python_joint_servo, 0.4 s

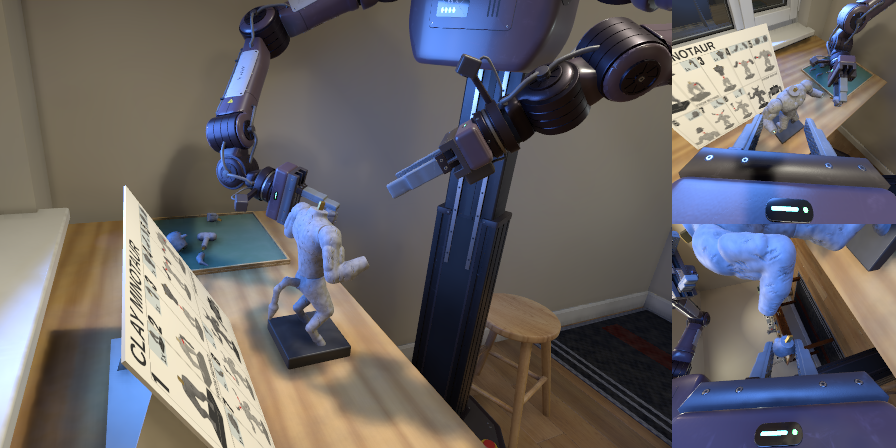R joints 49 48 -95 73 -42 60 102, 359 -118 184, -29 92 -25, -3 -27 -96, 29. L joints 45 64 -67 113 -35 3 -125, 469 85 315, 28 -74 -62, -94 -35 0, 59. Torso joints 946. Base. Camera 1006 368 474, -76 -55 -36, -61 79 8
right.servo_j([0.848, 0.833, -1.652, 1.272, -0.730, 1.049, 1.775])
right.gripper.move(0.029)
left.servo_j([0.784, 1.111, -1.167, 1.980, -0.606, 0.058, -2.183])
left.gripper.move(0.059)
torso.move(0.946)
base.move(0.000, 0.000, 0.000)

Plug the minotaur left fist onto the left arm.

right.servo_j([0.914, 0.738, -1.690, 1.193, -0.801, 1.190, 1.787])
right.gripper.move(0.001)
